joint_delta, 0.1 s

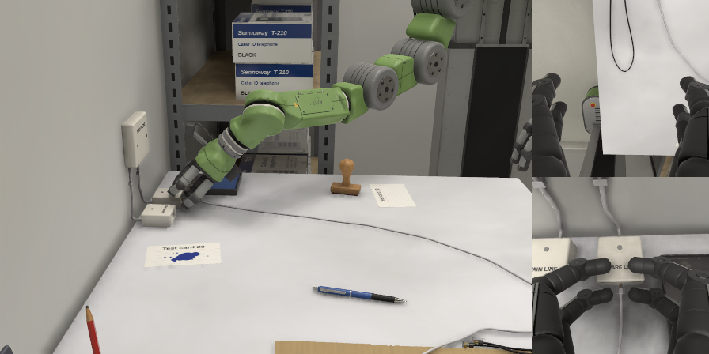R joints 46 26 40 29 125 75 -60, 465 -773 19, 0 -71 -70, -100 0 0, 16, tips 18 -16 130, 18 16 131, -18 16 130, -18 -16 130. L joints -28 64 16 35 115 153 -127, 628 -88 165, 0 0 -100, 0 -100 0, 126, tips 18 74 147, 18 -74 147, -18 -74 147, -18 74 147. Torso joints 556. Camera 1592 -513 494, -93 -7 -36, -7 100 0

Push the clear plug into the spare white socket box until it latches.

R494479515513492508501501t500500501i500501500m500500500r500500500
